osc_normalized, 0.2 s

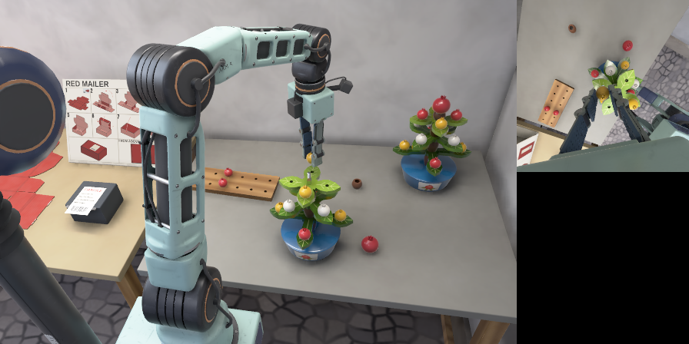R 460 -172 281, 1 -1 -100, -77 -64 0, 27. Base. Camera -312 -261 890, 73 22 -64, 20 -97 -10

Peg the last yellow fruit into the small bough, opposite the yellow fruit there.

[-0.002, 0.006, -0.089, 0.000, 0.000, 0.000, 0.71, 0.000, 0.000, 0.000]
